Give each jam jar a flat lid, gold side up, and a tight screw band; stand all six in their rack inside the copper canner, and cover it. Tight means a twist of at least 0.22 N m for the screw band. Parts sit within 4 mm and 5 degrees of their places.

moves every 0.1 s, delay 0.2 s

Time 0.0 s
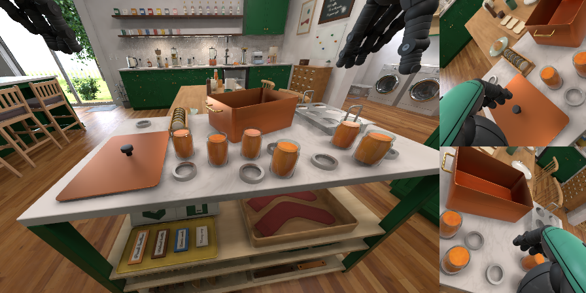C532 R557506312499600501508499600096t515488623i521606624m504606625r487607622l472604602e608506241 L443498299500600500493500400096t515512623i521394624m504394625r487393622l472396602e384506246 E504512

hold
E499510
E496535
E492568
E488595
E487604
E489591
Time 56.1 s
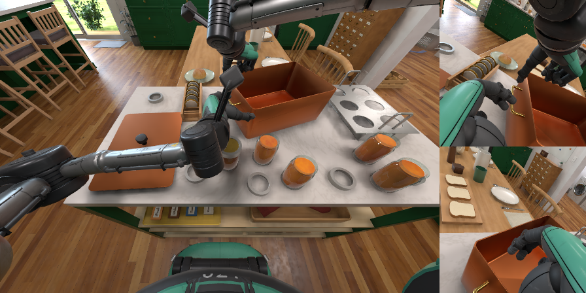C552 R506561368491596527555483582054t515512624i524580625m506581625r490540566l479539559e567504288 L511564321569543557564500423079t515500624i524406625m507407626r490460566l479461560e414569282 E500543

R468518509495481503500t500510500i500488500m500488500 L501500482
R468519509496481503500t500509500i500488500m500488500e490515507 L501500493
R469520508496481503500t500510500i500494500m500495500e489516507
R469520508496481503500t500509500i500495500m500495500e486519508
R469522508495481503500t500504499i499496499m500496499e484523508
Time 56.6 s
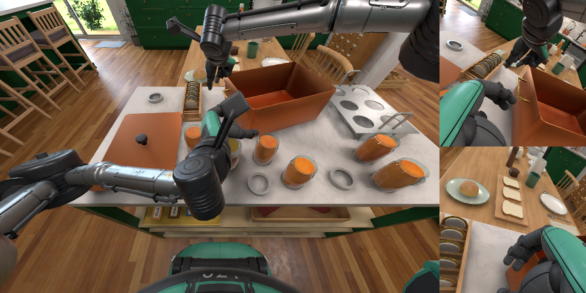C552 R491570372481597514528491596025t515525625i524564626m506565626r490540566l479539559e562511292 L511564314569544557564500423079t515500624i524406625m507407626r490460566l479461560e416571281 E500543

R469520509496481503500t500501500i500498500m500498500
R473518507496483503500t500503499i500498499m500498499
R478515506497486503500t501511497i499495498m500496498r500501498l500500498
R487508504499492502500t500501500i499500500m500499500r500501500l501500500
Rt500504499i500499500m500498500r500500499l500500499
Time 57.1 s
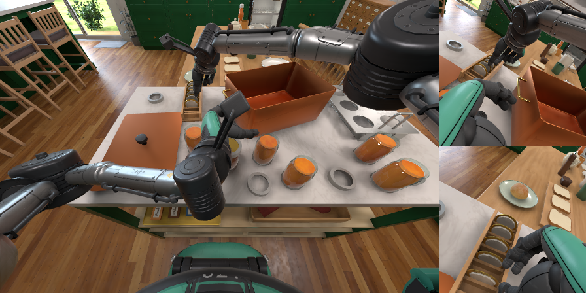C552 R476580376475597499497500600012t515533623i524560624m506561624r490540566l479539559e553523295 L511564314569544557564500423079t515500624i524406625m507407626r490460566l479461560e416571281 E500543

Rt499495502i501504502m500503502r500500501l500500501
R500500499500500500500m500502501
hold
hold
hold
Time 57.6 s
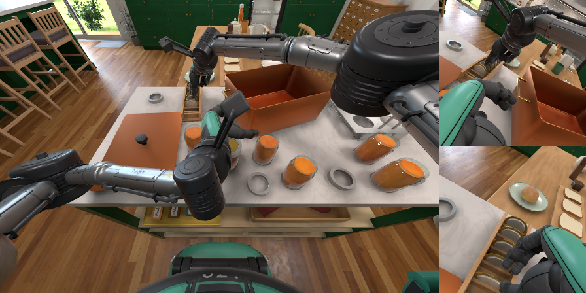C552 R475581376474597499495500600016t515531625i524562626m506562626r490540566l479539559e552525295 L511564314569544557564500423079t515500624i524406625m507407626r490460566l479461560e416571281 E500543

R499509498503501500500
R497518496505502500500t500504500i500495500m500497500
R496521497504501500500t500506500i500493500m500494500
R496517499t500506500i500493500
R497510500t500506500i500492500m500494500
Rt500505500m500494500
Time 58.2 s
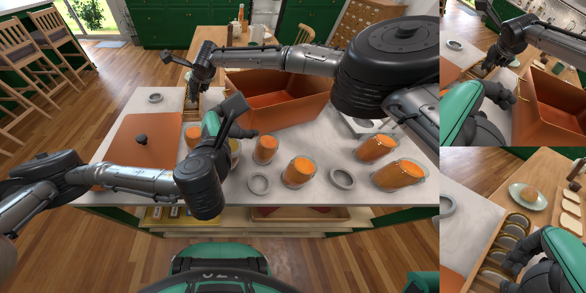C552 R474588376474597504496495600006t515536625i524556626m506557626r490540566l479539559e552527296 L511564314569544557564500423079t515500624i524406625m507407626r490460566l479461560e416571281 E500543

R500500500i499497499m500495500
Rt501506498i498495498m500498498
Rt501512495i498493497m500496496r500500497l500500498
Rt502516493i498491496m499494495l501500497
R500497499t502515494r500500497e499495500
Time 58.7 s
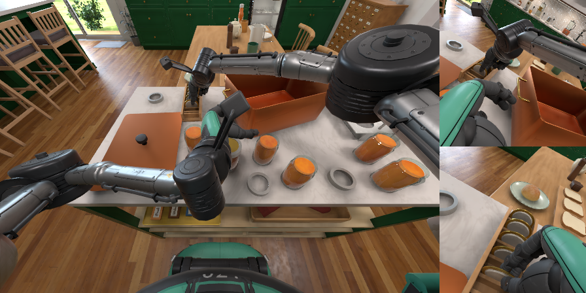C552 R473589376474597504496495600001t515538625i524554626m506554626r490540566l479539559e552528296 L511564314569544557564500423079t515500624i524406625m507407626r490460566l479461560e416571281 E500543

R500482499r500500497l501501498e501488499
R500465497t502514495m500494498r500500497l501500498e505483498
R498452488496495502500r500500497l500500498e512480497
R496448477491489505500e517482497
R496447468486483507500i498492497r500501497l500500498e520487497
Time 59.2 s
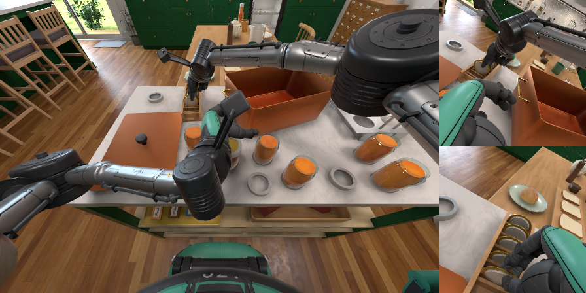C552 R473577373473596502494497600000t515539624i524553626m506554625r490540560l479540555e554521295 L511564314569544557564500423079t515500624i524406625m507407626r490460566l479461560e416571281 E500543

R495447463484479509500
R496449461485477512500m499493496r500501498l500501498
R499449462487476514500
R506454462489475517500r499501498l500501499
R512460462492474521500
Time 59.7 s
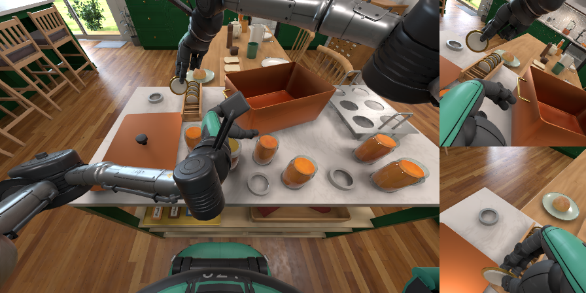C552 R470553356464589472463514592000t515539624i525553626m506554625r490541557l479540552e564519294 L511564314569544557564500423079t515500624i524406625m507407626r490460566l479461560e416571281 E500543

R521471465496475525500e536529496
R529480470500478528500m500494497r500501499l500501499e541537492 L500500500
R540483475506482530500e546543485
R548483479511486530500e547544478
R557486481517491529500e549543469
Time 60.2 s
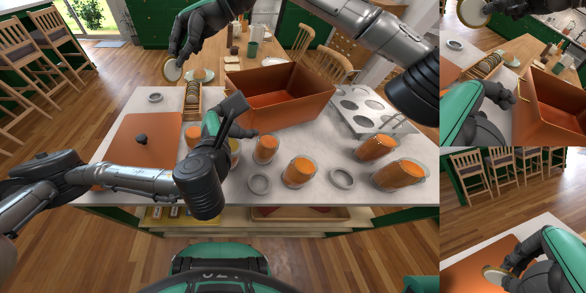C552 R479536337449569449426495567000t515539624i525553626m506554625r490542556l478542551e583534290 L511564314569544557564500423079t515500624i524406625m507407626r490460566l479461560e416571281 E500543

R562492482521496527500e549542461
R565500483524501523500e549537452
R564511483525505518500e545532446
R558526483524507512500e540525441
R551539482522508507500
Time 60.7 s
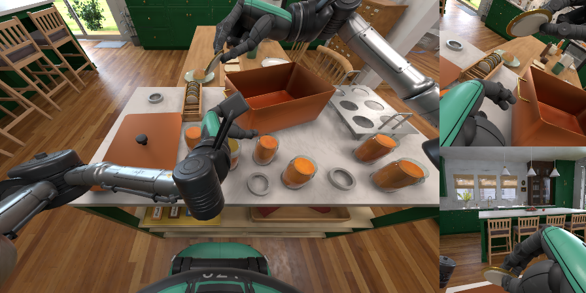C552 R511532327423557472437437545000t515539624i525553626m507554625r490543555l478542551e608553268 L511564314569544557564500423079t515500624i524406625m507407626r490460566l479461560e416571281 E500543

R545547481521508503500
R541548481520508500500
R534541483517506498500e519489453
R527534485513505498500e513486464
R523529487511504498500e507494471
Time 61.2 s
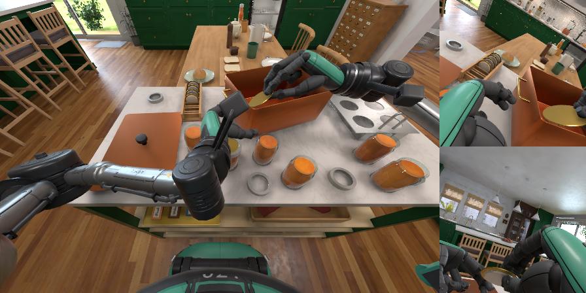C552 R532552320418557503446421528000t515539624i525553626m507554625r490543555l478542551e622555239 L511564314569544557564500423079t515500624i524406625m507407626r490460566l479461560e416571281 E500543

R521528488511504497500e503505471
R520526489510504497500e498516472
R515518492507503498500e497514479
Re498507490
R502503499
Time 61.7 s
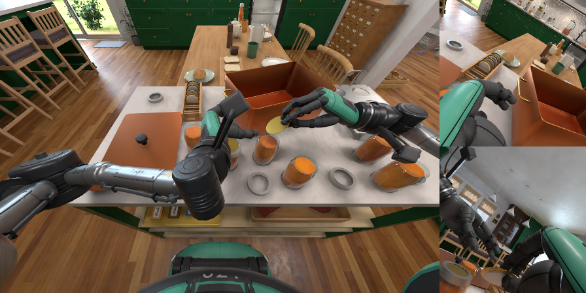C552 R543566314422558521444419516000t515539624i525553626m507554625r490543555l478542551e623558224 L511564314569544557564500423079t515500624i524406625m507407626r490460566l479461560e416571281 E500543

R500501500
L499500501t500501500i500499500m500499499
R496504500e497507501 L492502508499501503500t500503500i500497500m500497499
R491509501500500501500e493518502 L481505519497503506500m500497500
R488512503500500502500e490525501 L470509530495504510500
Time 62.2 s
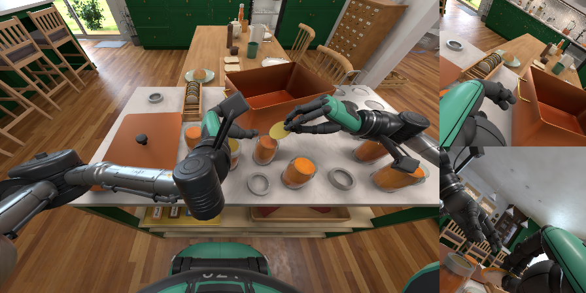C552 R544568314422559522443419516000t515539624i525553626m507554625r490543555l478542551e622559224 L510565316569545557563500423081t515501624i524405625m507406625r490460566l479461560e414570281 E500543

R488512503500500502500e488526502 L463511537493505512500
R491510502e489521500 L459511540493505513500
R494509501t502512496i498493498m499494497e492515499 L458511541493505514500
R497506500t501505498i499497499m500498499e494510499 L458512542493505514500
R499502500t500499500i500501500m500501500e496508499 L458512543493506514500
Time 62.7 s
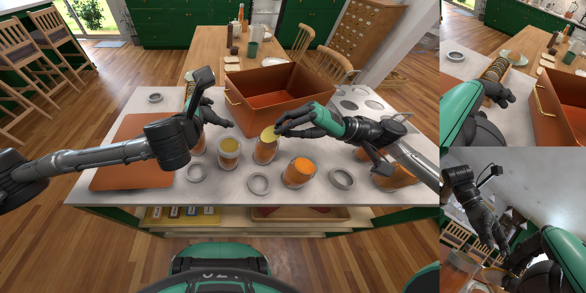C552 R539573315421557522445418515000t515539624i525553626m506554625r490543555l478542551e617571225 L491571334562565545556504417085t515503624i524403625m507404625r490460566l479461560e395560273 E500543

Rt500499500 L458512542493506514500
Rt500499500i500502500m500502500 L458512542493505514500
Rt500498500i500502500m500502500 L459512543493505514500
Rt500496500i500505500m500504500 L459513543493505514500
Ri500506500r500497503l500499501 L459513542493505514500e505490509
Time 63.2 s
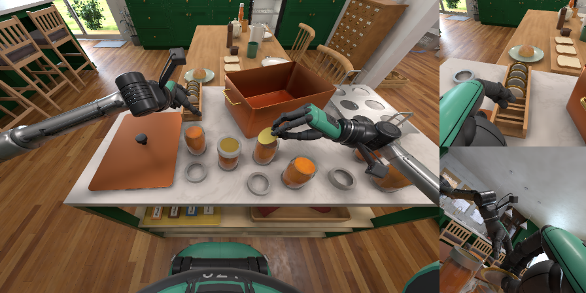C552 R539574315421557522445418515004t515537624i525555626m507557625r490543555l478542551e616572225 L469579356547583530546506411085t515503624i524403625m507404625r490460566l479461560e389552270 E500543

Ri499504500r500498506l501498505 L459513542493505514500e509490513
Rr500499505l500498504 L460513542493505515500e513492516
Rr500500507l501499506 L460514543494505515500e517495519
L460515543494505515500e522495521
Rr500500504l501499504 L460515542493505514500e527495524
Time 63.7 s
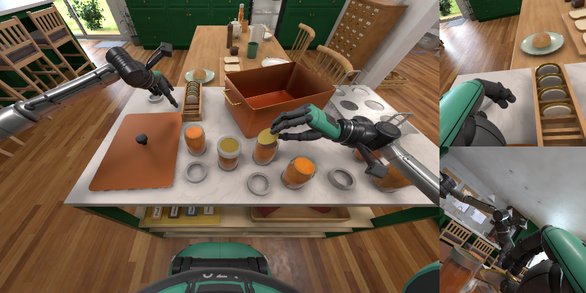C552 R539574315421557522445418515012t514533624i524560626m507560625r490540561l478540555e616572225 L450585375529595516537504407085t515503624i524403625m507404625r490460566l479461560e394548277 E500543

Rl500500502 L462514540493505514500e533494525
Rl500500501 L465514538494505513500e539494526
L472511532496504512500
L478509525497503510500
L487505514
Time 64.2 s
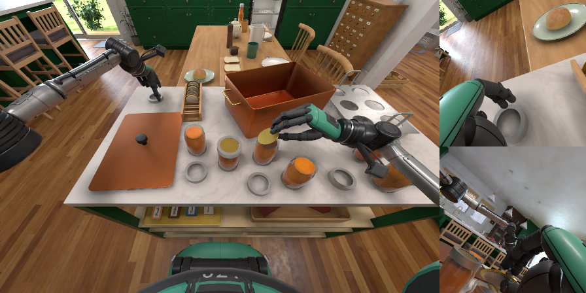C552 R539574315421557522445418516012t515533624i524560626m507560625r490540566l479539560e616572225 L427593397506600501526500404085t515503624i524403625m507404625r490460566l479461560e412544290 E500543

L496502505500500503500
hold
hold
hold
hold
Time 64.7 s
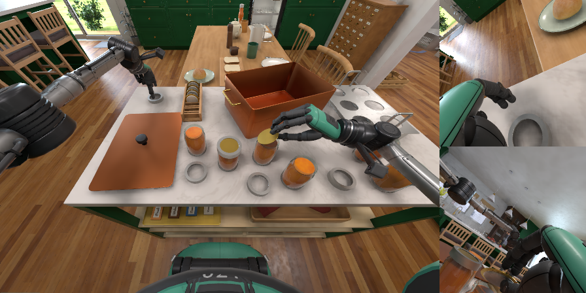C552 R539574315421557522445418515012t515533624i524560626m507560625r490540566l479539560e616573225 L424594401500600500525500403085t515503624i524403625m507404625r490460566l479461560e419543293 E500543

hold
L501500500
hold
hold
L500500500
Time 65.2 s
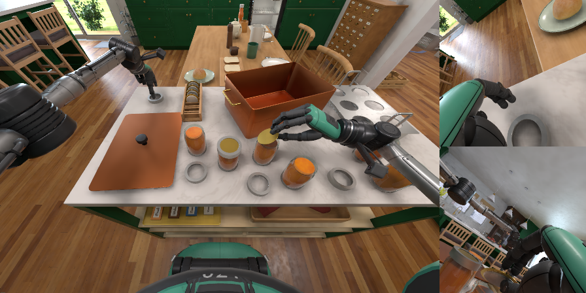C552 R539574315421557522445418515012t515533624i524560626m507560625r490540566l479539560e616573225 L424595401500600500525500403085t515503624i524403625m507404625r490460566l479461560e419543293 E500543

hold
R501500499 L499503499
R505503498e497506496 L497511497
R507505498e495509494 L496518496t500494500i500505500m500504500
R507505498e495509495 L497521497m500505500
R506502499e495507496 L499516499t500494500i500505500m500505500
R505502499e495507496 L500510499t500494500i500505500m500505500
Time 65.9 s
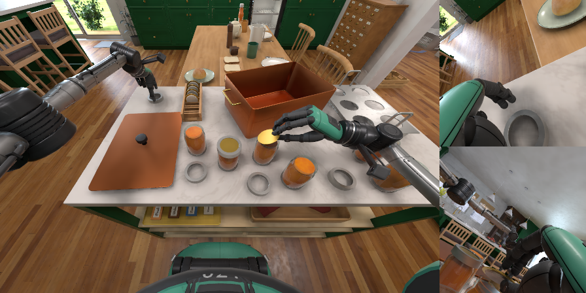C552 R541575314421557522445418515012t515533624i524560626m507560625r490540566l479539560e614575223 L423600400500600500525500403079t515500624i524406625m507406625r490460566l479461560e418546292 E500543

R504502498 Lt500494500i500505500m500505500
R504503498500500500500 Lt500494500i500505500m500505500
R504503499 Lt500499500i500501500m500505500
R503503500 Lm500505500
R503503499 Lm500505500
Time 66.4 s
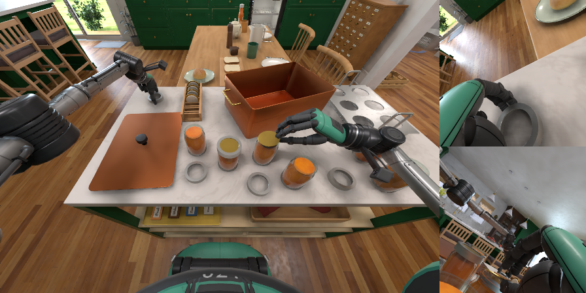C552 R543577314421557522445418515011t515534624i524560626m507560625r490540566l479539560e613577222 L423603400500600500525500403066t515493624i524412625m507412625r490460566l479461560e418547292 E500543

R504502499 Lm499500500
R506500498t500496500i500504500m500504500 Lt500493500i499503500m500502500l500500499
R509499497t500492500i500508500m500508500 Lt501487500i499506500m500505499r500500497l501500497
R509498497e497504495 Lt501483499i499508500m500507499
R506498499e497505497 Lt501485499m500508499r500500497l501499497
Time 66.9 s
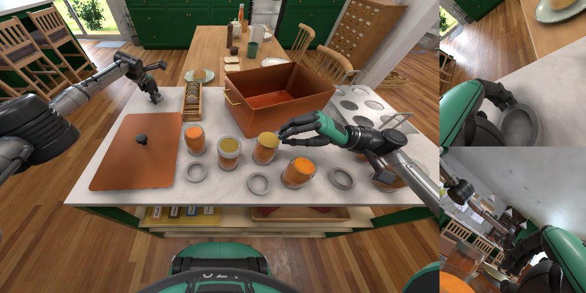C552 R546578313421557522446418516019t515530624i524564626m507564625r490540566l479539560e612577220 L423603400500600500525500403065t515492624i524412625m506413625r490460565l479461558e418547292 E500543

Re498502499 Lt500484499i500509500m500508499r500500497l501500498
Lt500485499r500500497l500500498
Lr500500497l500500498
R501499500497500500500t501496500i500503499m500504500 L501495499
R505496500490501500500t501491500i500509499m500509500e505495499 L503481496r500499497l500499498
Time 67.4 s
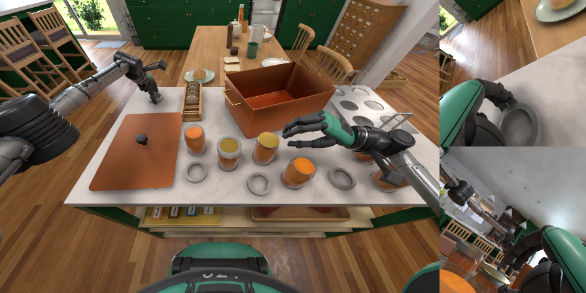C552 R548578313421557522445418516027t514526624i524568626m507568625r490540566l479539560e611578220 L423604400500600500525500403063t515491624i524413625m507414625r491460560l479461554e418547292 E500543

R509494501482502499500t500486500i500514500m500514500e507492501 L509468490
R509496503475503499500t500483500i500517500m500516500 L521466476500499500500
R508499508472503498500t500482500i500517500m500517500 L532469465499498500500r499499499l500499498
R505504512471503498500t500485500i500514500m500514500 L537473459499497499500e474491486
R503508516471503498500 L539475457499497499500
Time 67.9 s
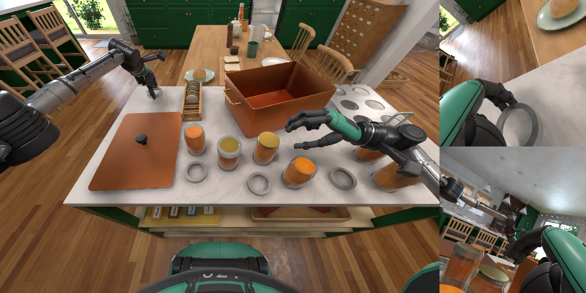C552 R551576313422562504446428544067t515506624i524588625m507588626r490540566l479539560e616572222 L431590391499600500527501404063t514491624i524413625m507414625r490459557l479459552e407544287 E500543

R500511518470503499500 L540476456499497500500t501484499r500499499
R498513519470503499500 L540476456499497500500
R496513517471503498500 L540476457499497500500
R494513513471503498500 L540476457498497500500
R492513507472503498500 L541476457498497499500e506490505
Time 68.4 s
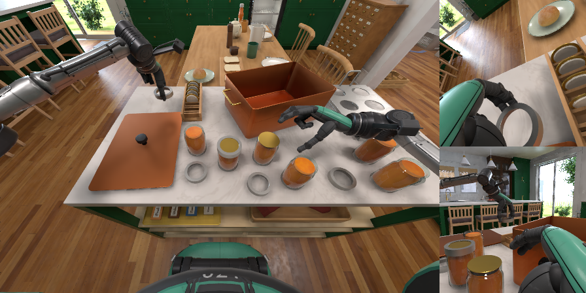C552 R552581320422558478447458574084t515497624i524596625m507596626r490540566l479539560e619565234 L449579371500600501532501405063t514491624i524413625m507414625r490458556l478459551e400541283 E500543

R491511503475503498500 L541477457499497499500
R491508499479503498500 L543478457499497500500
R492506497485502499500 L545482458499497500500
R495503498493501499500 L548485460499497500500e528485517
L551490462499497500500e530469516
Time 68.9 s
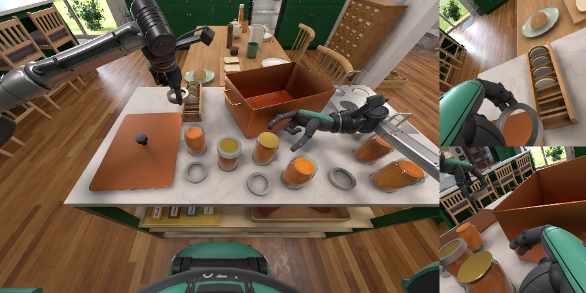C552 R547587322422544457451498587084t515497624i524596625m507596626r490540566l479539560e617565241 L472567347500600501538501407063t514491624i524413625m507414625r490458556l478459551e406537287 E500543

R500499500500500500500 L554495464499497500500e536460515
L555500467499497500500e542456512
L556506471498497500500e549458509
L556509474499497500500t502484499r500499499e556462505
L556513476499497500500e558476503
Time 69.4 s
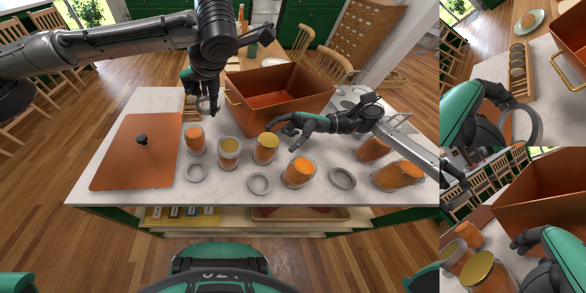C552 R547587322422544456451500587084t515497624i524596625m507596626r490540566l479539560e617565241 L496565330500600501543501410063t514491624i524413625m507414625r490458556l478459551e425518294 E500543

L555514478500497500500
L553515480500497500500
R500500500 L547513482500498499500
L538510485500498499500
L526507490
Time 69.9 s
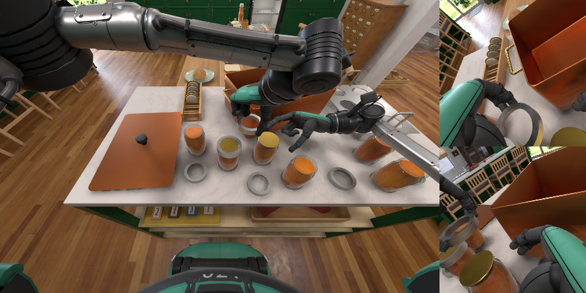C552 R547586322422544456451500587084t515497624i524596625m507596626r490540566l479539560e617565241 L527572317499600500548500412063t515492624i524413625m507414625r490457556l478459551e454515294 E500543

L513503495
L503501498
hold
hold
hold
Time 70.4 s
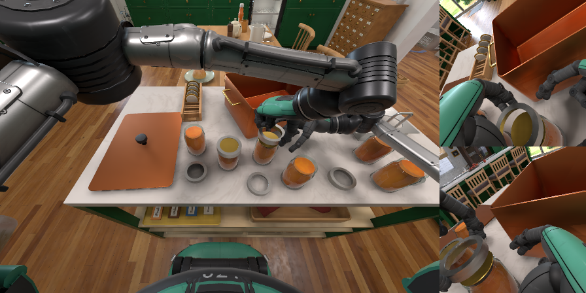C552 R547587322422544456451500587084t515497624i524596625m507596626r490540566l479539560e617565241 L534574314500600500549500413063t515492624i524413625m507414625r490457556l478459551e462517293 E500543

hold
L499499500
hold
hold
hold
R493503495
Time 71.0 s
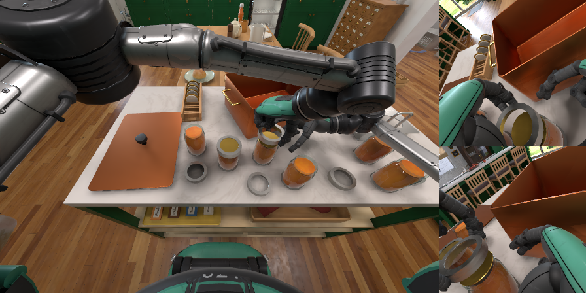C552 R547587322422544456451500587084t515497624i524596625m507596626r490540566l479539560e617565241 L533574315500600500549500413063t515492624i524413625m507414625r490457556l478459551e461517293 E500543

R485507491
R481510488
R481510488t500503500i500498500m500498500e501500496
R482509489t500505500i500495500m500496500
R485508491t500505500m500495500
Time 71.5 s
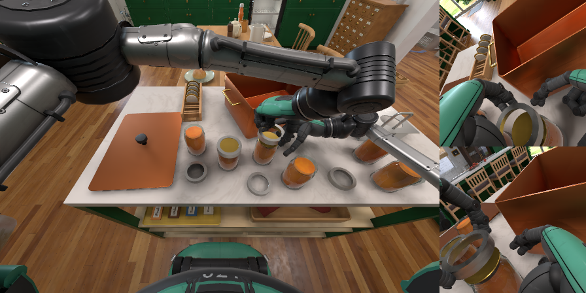C552 R541590318422544456451500587084t515497624i524596625m507596626r490540566l479539560e617566239 L533574315500600500549500413063t515492624i524413625m507414625r490457556l478459551e461517293 E500543

R491505495t500505500i500496500m500495500
Rt500505500i500495500m500495500
Rt500505500m500495500
Rt500505500i500495500m500495500
Rt500504500i500495500m500495500
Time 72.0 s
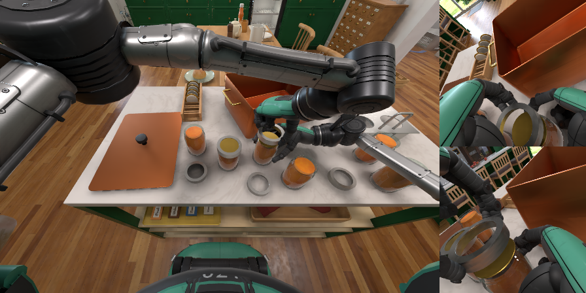C552 R536593316422544456451500587068t515505624i524589625m507589626r490540566l479539560e617566238 L533574315500600500549500413063t515492624i524413625m507414625r490457556l478459551e461517293 E500543

Rt500504500i500495500m500500499
Rt500504500i500495500
Rt500505500i500498500m500497500
Rt501519498i499491499m500489499r500500498l500500498 L500500500t501482499i499510500m500509500
Rt502532494i498484498m499483497r500500497l501500497 L501506500t501478497i499512499m500511499
Rt503536492i498482498m499482496 L502513501t501477498
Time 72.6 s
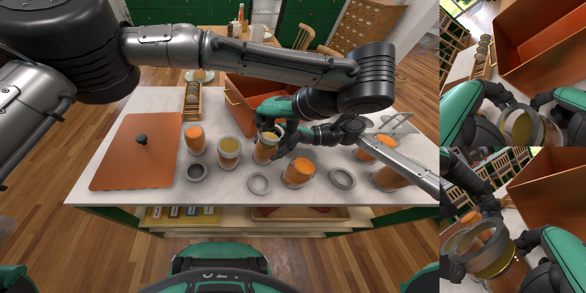C552 R536593316422544456451500587058t515511624i524583625m507585625r490540565l478539559e617566238 L533574315500600500549500413063t515492624i524413625m507414625r490457556l478459551e461517293 E500543

Rt503537491i499481497m499480496r500500497l501501497 L502515500t501477497
Ri499481497r500500497 L501512500500503500500
Rl500500498 L500507500500520500500e483512506
Rr500500497l500500498 L499503500500538500500e465511509
L499501500500548500500
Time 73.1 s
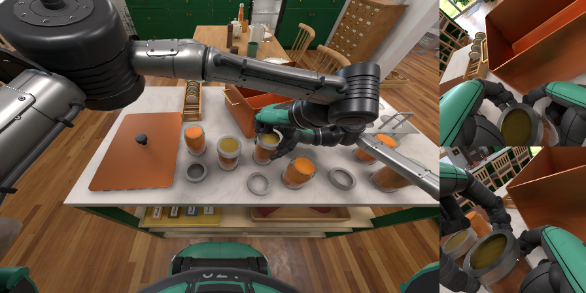C552 R536593316422544456451500587056t515512624i524582625m506585625r490540561l479540555e617566238 L534580315500600500539500408063t515491624i524414625m507414625r490457556l478459551e459521295 E500543

Rr500501497l500501498 L499501500500550500500
L499501500500551500500e454501501
L499501499500551499500
Rt502537491r500501499l500501498 L499501499500551499500
L499501499499551499500e469511497
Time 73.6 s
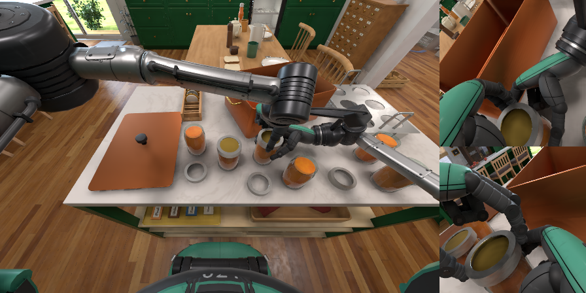C552 R536592316422544456451500587056t515512625i524582625m506584625r490541557l478541552e617566238 L534580315499600500447500415063t515491624i524413625m507414625r490457556l478459551e438523297 E500543

L500501499499549500500
Rr499501499 L500500499500547499500
L499500499500546499500
L499500499500546499500
L500500499499547500500
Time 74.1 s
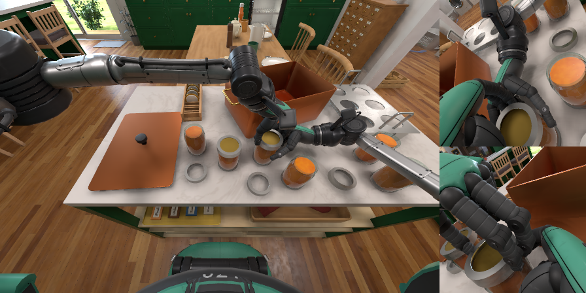C552 R536592315422544456451500587056t515512625i524582625m506584625r490542556l478542551e617566238 L534580315499600501403500476063t514490624i524413625m507413625r490457556l478459551e427530296 E500543

L500501499499549500500
L500501499499550500500e537514504
L500500499500551500500
L500500499500538500500
L500500499500519500500
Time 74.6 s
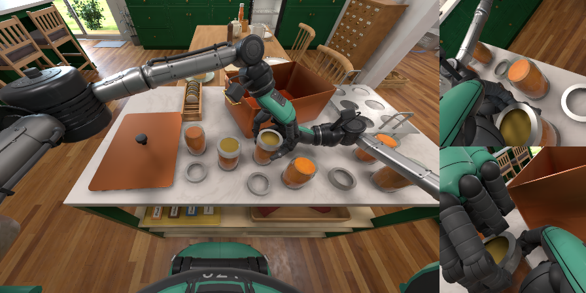C552 R535593316422544456451500587056t515512625i524581625m506584625r490542556l478542551e617566238 L534581315500600500424500565063t513491624i524413625m506414625r490457556l478459551e442539297 E500543

hold
Lt504477498i499512500
Lt504478498
Lt502490499i499505500m500505499
Lt500499500i500499500m500499500
